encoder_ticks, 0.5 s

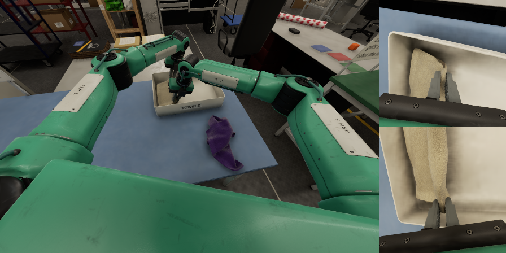R joints 84 3 -89 76 -93 67 -131, 610 175 76, 6 37 -93, 41 -86 -31, 11. L joints 87 14 -92 41 77 -97 49, 790 243 75, -7 29 -95, 37 -88 -30, 9. Torso joints 564. Base. Head 10 55. Camera 128 14 544, 56 10 -82, 17 -98 0
3001,2082,1035,2917,986,2816,560,11,3038,2212,1003,2517,2919,939,2603,9,564,0,0,2048,2162,2673

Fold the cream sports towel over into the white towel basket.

2972,2122,1042,2924,996,2791,515,7,3020,2127,989,2396,2898,947,2571,5,564,0,0,2048,2162,2673
